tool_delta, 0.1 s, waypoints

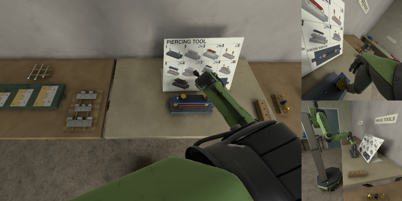R 335 639 404, 7 100 0, 96 -7 27, 38, tips 11 21 124, 24 74 125, 6 75 126, -10 40 66. Base. Camera 762, 0 86 51, 100 0 0

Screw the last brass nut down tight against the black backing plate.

R514484500504501498503t503497500i500500500m500500500r500500500 B500500501
